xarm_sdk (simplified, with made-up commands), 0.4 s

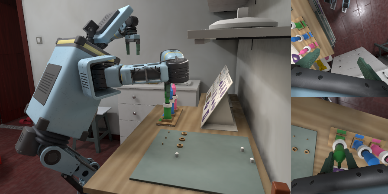R 471 -241 176, 0 0 -100, 45 89 0, 31. L 484 120 403, 0 0 -100, 0 100 0, 110. Base. Camera -384 -1179 476, 58 78 -24, 80 -60 -3
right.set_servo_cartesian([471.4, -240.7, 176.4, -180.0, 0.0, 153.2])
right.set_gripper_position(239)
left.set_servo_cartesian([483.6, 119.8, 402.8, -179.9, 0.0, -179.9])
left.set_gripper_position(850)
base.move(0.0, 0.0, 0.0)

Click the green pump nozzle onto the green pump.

right.set_servo_cartesian([471.0, -240.9, 163.7, -179.8, -0.1, 153.2])
right.set_gripper_position(0)
left.set_servo_cartesian([484.0, 119.6, 402.6, -180.0, 0.0, -179.9])
base.move(-0.1, 0.1, 0.0)
